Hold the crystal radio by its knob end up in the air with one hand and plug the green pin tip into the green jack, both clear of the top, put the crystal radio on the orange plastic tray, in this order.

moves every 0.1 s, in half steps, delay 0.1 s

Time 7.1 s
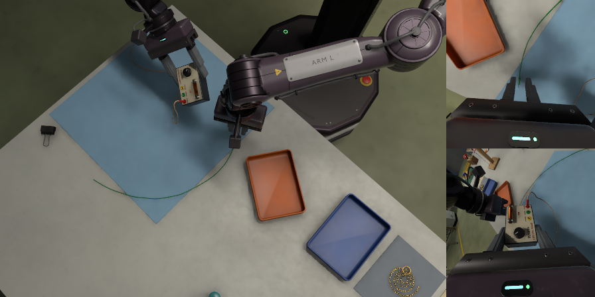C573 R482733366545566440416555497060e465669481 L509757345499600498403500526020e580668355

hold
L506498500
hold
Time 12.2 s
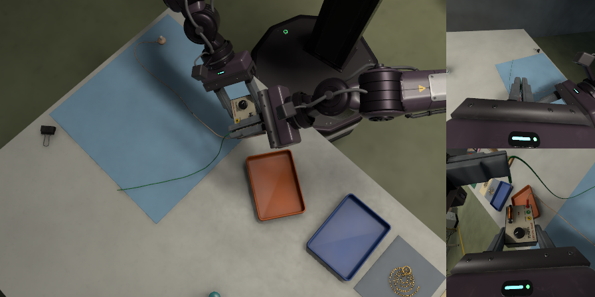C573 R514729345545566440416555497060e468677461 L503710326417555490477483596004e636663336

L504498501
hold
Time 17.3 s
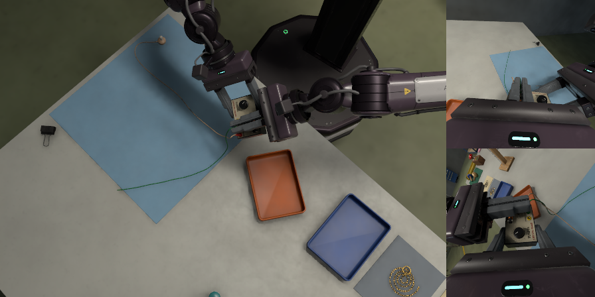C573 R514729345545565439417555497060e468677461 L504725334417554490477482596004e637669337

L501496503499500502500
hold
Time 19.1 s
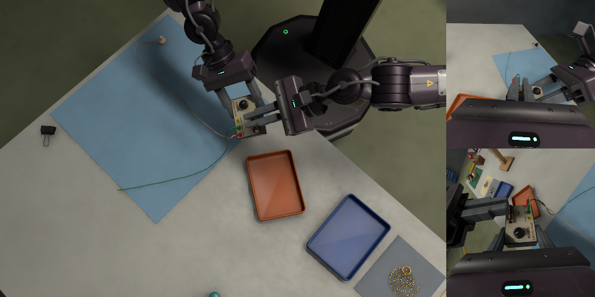C573 R514729345545565440417555497060e468677461 L516715334416554489476483596007e651663339

R508504490495500507500 L587450474501500498540
R517512479491498513500 L582454470501502498540
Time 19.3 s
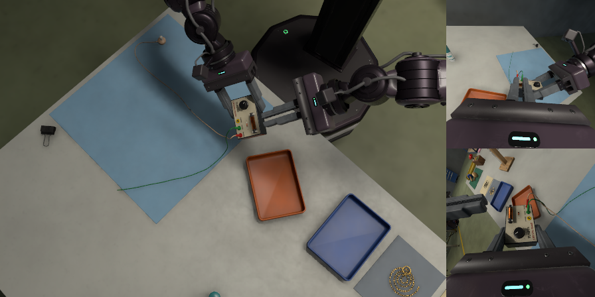C573 R514729344544565439416554497060e469677460 L525709332417554489476483596016e661658342

R524518464485496522500 L573460472501502498537
R527524457482496525500 L557468479
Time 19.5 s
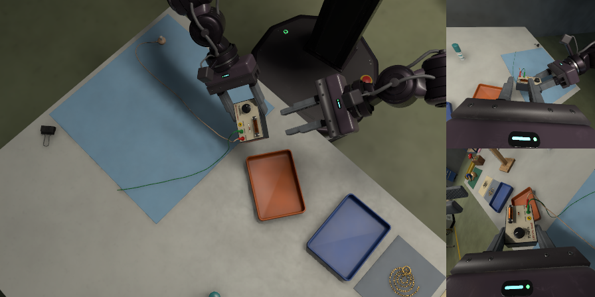C573 R516731341541566436413548493060e470679457 L534704328417555490477483596045e668655345

R528524455481498527500 L540478485
R528524455482498530500 L522488493
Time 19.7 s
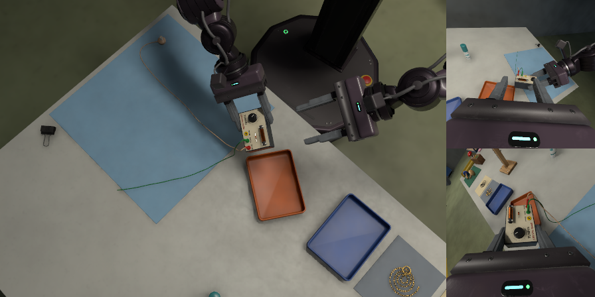C573 R520734335535565433408539489060e472681453 L540701326417555490477482596060e672653348

R531524454482498530500 L506494500
R528524455482498530500
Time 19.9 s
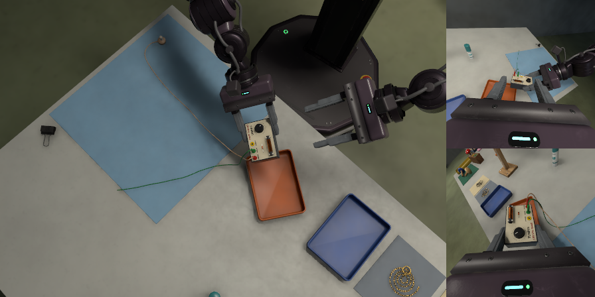C573 R523737330529564429405527486060e475683448 L542700326417555490477482596060e673653348

R527524457484498530500
R526530461487498527500
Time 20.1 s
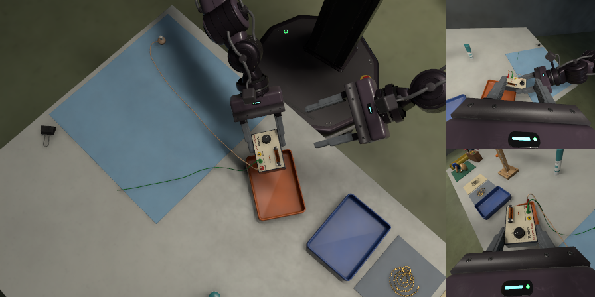C573 R525739326524563426403518484060e477684446 L541700325417555490477482596060e673653348

R520540469490498522500 L501498503
R511540483492498514500
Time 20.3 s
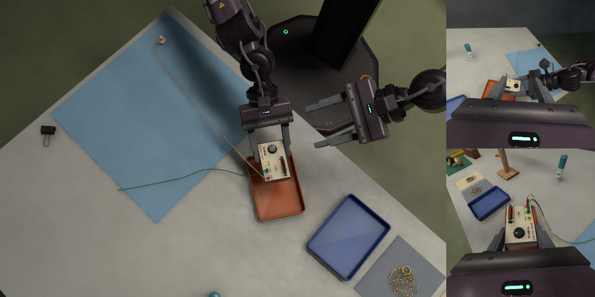C573 R529744320517561423402505482060e482687440 L542700325417555490477482596060e673653348

R504532495
R501520503
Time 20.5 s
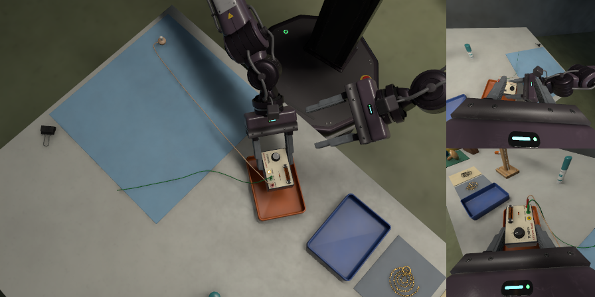C573 R530749318515560421402500482060e484688439 L542700325417555490477482596060e673653348

hold
hold
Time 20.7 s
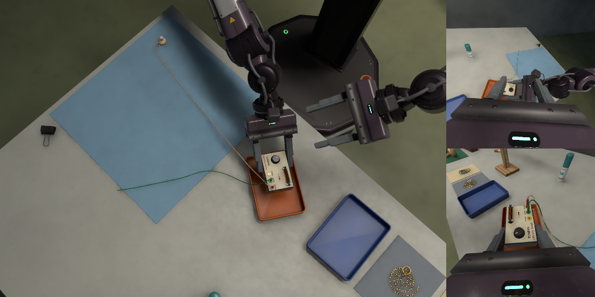C573 R530751318515560421402500482060e484689439 L542700325417555490477482596060e673653348

hold
hold
hold
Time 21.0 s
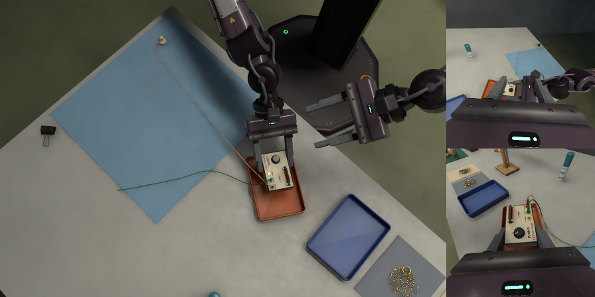C573 R530751318515560421402500482060e484689439 L542700325417555490477482596060e673653348

hold
R497498503 L499498504
hold
L499498504
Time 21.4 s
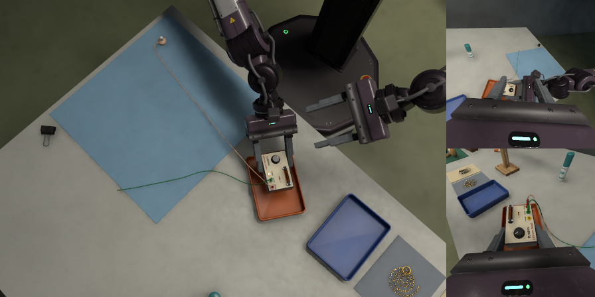C573 R530751318515560421402500482060e484689439 L542700325417555490477482596060e673653348

R499496504
hold
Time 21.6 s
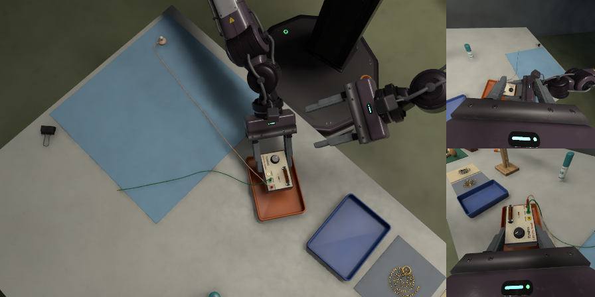C573 R530751318515560421402500482060e484688439 L541700325417555490477482596060e673653348

R501500503
R501510503
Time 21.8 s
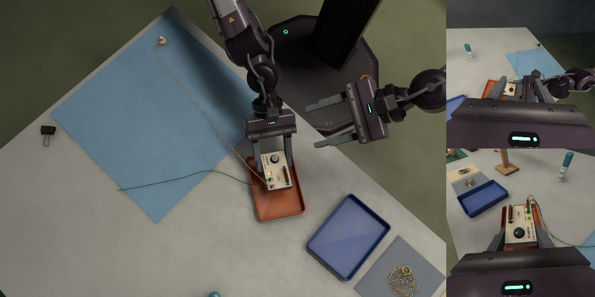C573 R530751318515560421402500482060e484688439 L541700325417555490477482596060e673653348

R500522504
R499532504500500500500
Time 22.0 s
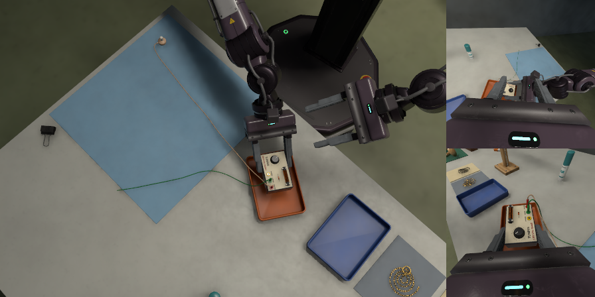C573 R530753318515560421402500482060e485689439 L541700325417555490477482596060e673653348

R499536504
R499532504
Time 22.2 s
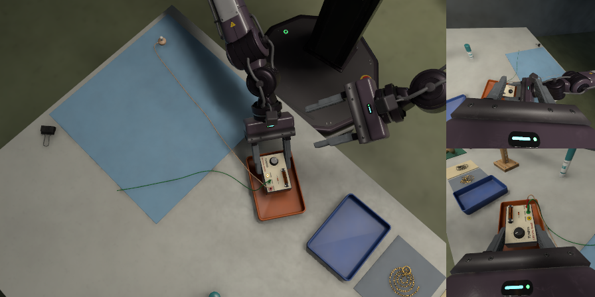C573 R530758318515560422402500482060e486691438 L541700325417555490477482596060e673653348

R501524503500500500500
R501516503
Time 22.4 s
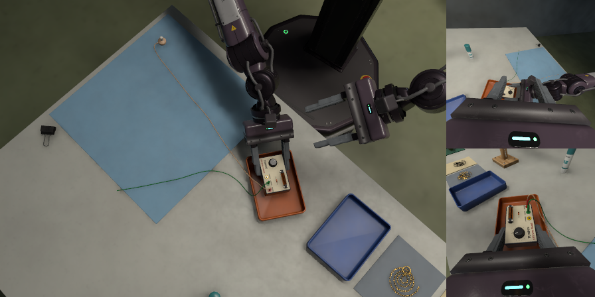C573 R530760318515560422402500482060e487691438 L541700325417555490477482596060e673653348

R499510504
hold
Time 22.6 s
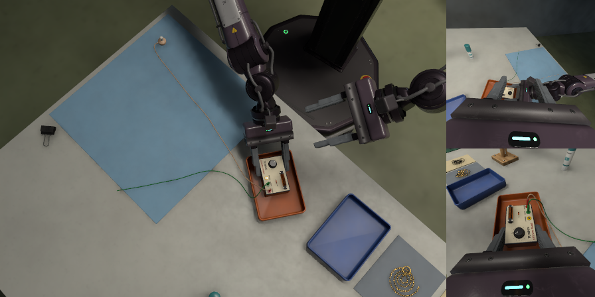C573 R530762318515560422402500482060e488692438 L541700325417555490477482596060e673653348

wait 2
R499500502
R499502502502500501510
R501500503502500501508
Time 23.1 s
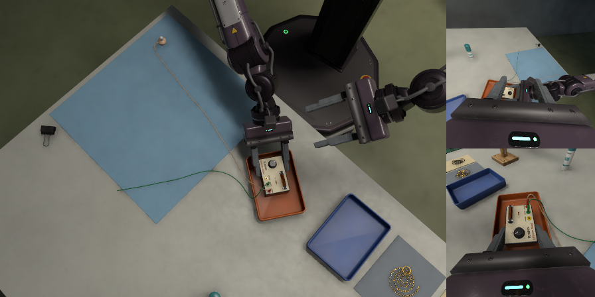C573 R530762318515560421402500481060e488692438 L541700325417555490477482596060e673653348

hold
hold
hold
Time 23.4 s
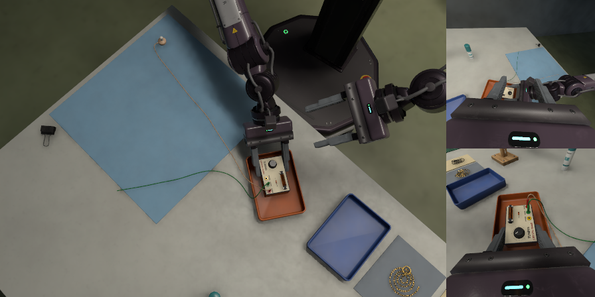C573 R530762319514561422402500482068e488692437 L541700325417555490477482596060e672653348

R499498502
R497490507
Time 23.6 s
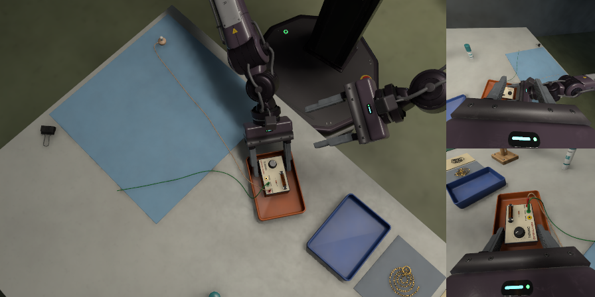C573 R530763319514561422402500482070e488692437 L541700325417555490477482596060e672653348

R496476516
R495460524
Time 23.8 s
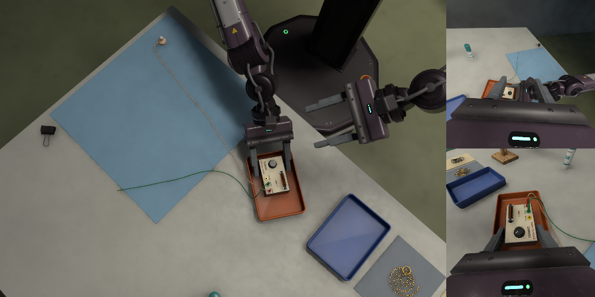C573 R530761319515561422402500481068e486691439 L541700325417555490477482596060e673653348

R494448532
R492442544503504503522
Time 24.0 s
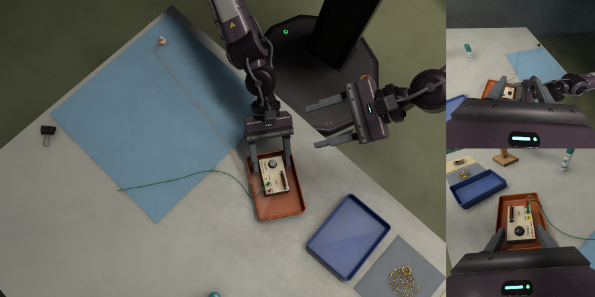C573 R529756322514561422402500482068e483689442 L541700325417555490477482596060e673653348

R490440560510510508500
R489442567513512511500
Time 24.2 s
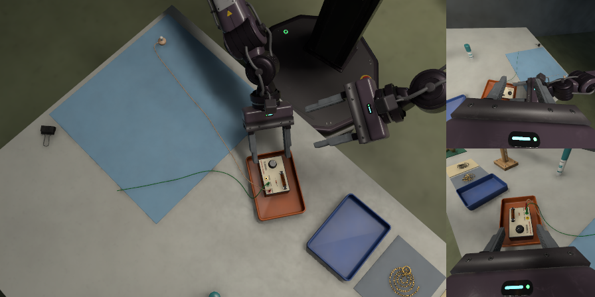C573 R528750328511563423401498484068e479687446 L541700325417555490477482596060e673653348

R489448567512512513500
R491460557511512511500
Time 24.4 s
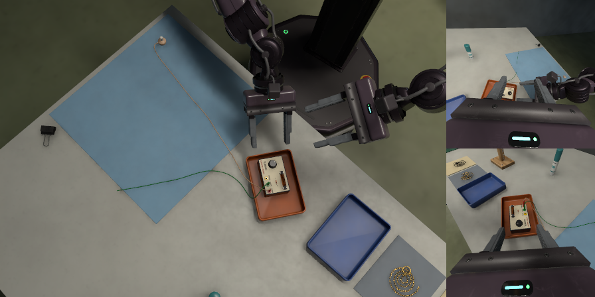C573 R527745333507566425401495487073e477686448 L541700325417555490477482596060e673653348

R494474538510510508500
R496486522
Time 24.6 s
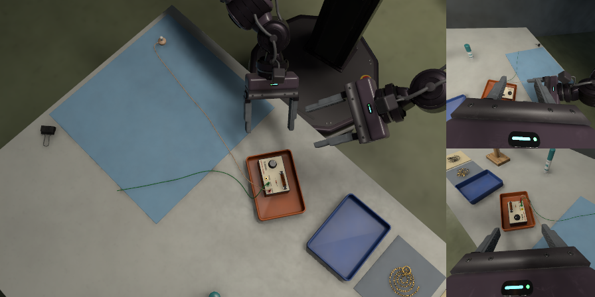C573 R526740341499569428401491492090e475684451 L541700326417555490477482596060e673653348

R498494510501502503500
hold
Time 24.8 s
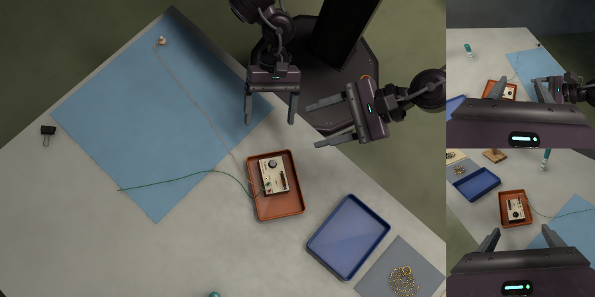C573 R526739342497570429401490494090e474684451 L541700325417555490477482596060e673653348

hold
hold
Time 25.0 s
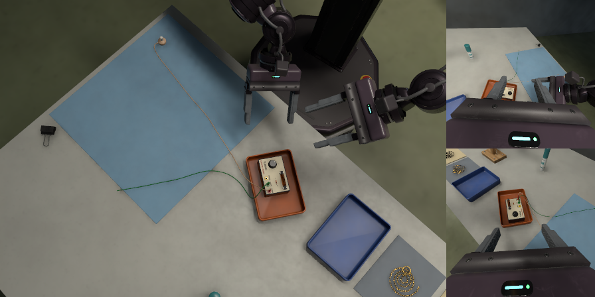C573 R526738342497570429401489494090e475684451 L541700325417555490477482596060e673653348

hold
hold
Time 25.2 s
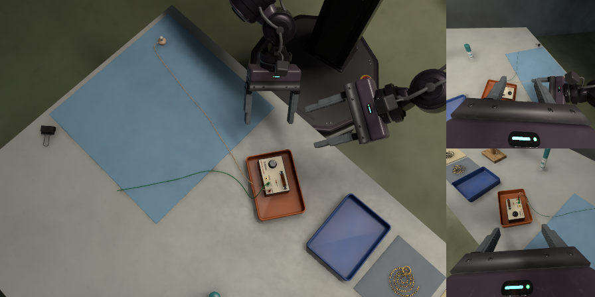C573 R526738342497570429401489494090e475684451 L541700325417555490477482596060e673653348

hold
hold
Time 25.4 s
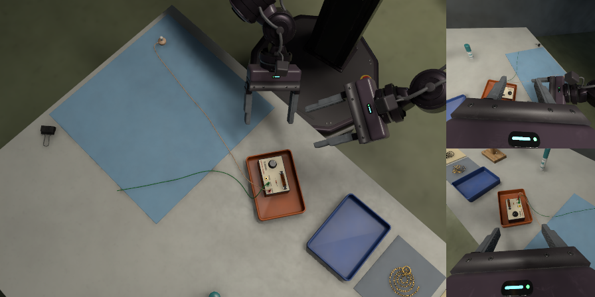C573 R526739342497570429401489494090e475684451 L541700325417555490477482596060e673653348

hold
hold
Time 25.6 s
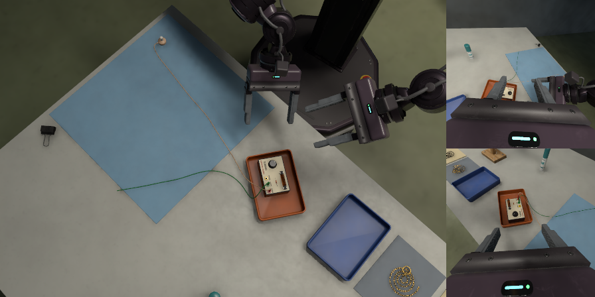C573 R526739342497570429401489494090e475684451 L541700325417555490477482596060e673653348

done
